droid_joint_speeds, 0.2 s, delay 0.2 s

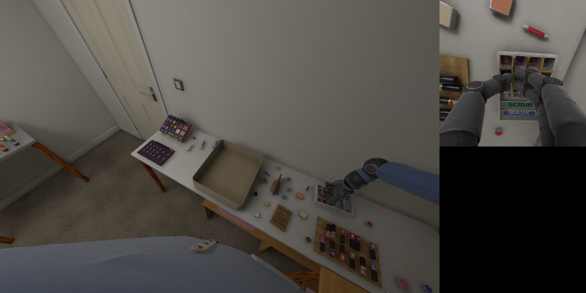R joints 71 60 -105 93 -57 -12 126, 677 -500 63, 4 0 -100, 99 -10 4, 0, tips 0 -10 176, 15 11 178, -15 11 177. Torso joints 935. Base. Camera 130 15 967, 61 22 -76, 33 -95 -1

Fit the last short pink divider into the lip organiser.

[0.00, 0.00, 0.00, 0.01, 0.00, 0.00, 0.01, 0.98, 0.000, -0.027, 0.007, 0.000, 0.026, 0.006, 0.000, 0.022, 0.007, 0.000, 0.000, 0.000, 0.00]
